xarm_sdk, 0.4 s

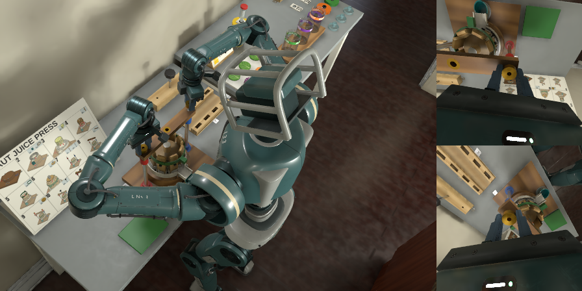R 359 -84 310, 1 0 -100, -88 48 -1, 29. L 362 153 291, 1 -1 -100, 14 99 0, 29. Base. Camera -175 659 1395, 26 -50 -82, -80 -59 11
right.set_servo_cartesian([359.2, -84.4, 309.5, -179.6, 0.4, -118.5])
right.set_gripper_position(224)
left.set_servo_cartesian([362.1, 153.4, 291.1, -179.7, 0.6, 172.0])
left.set_gripper_position(223)
base.move(0.0, 0.0, 0.0)

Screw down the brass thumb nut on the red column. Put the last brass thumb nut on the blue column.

right.set_servo_cartesian([361.4, -82.5, 294.1, -179.4, 0.8, -118.5])
right.set_gripper_position(140)
left.set_servo_cartesian([362.7, 153.2, 290.0, -180.4, 0.4, 125.1])
left.set_gripper_position(308)
base.move(-0.1, 0.0, 0.0)
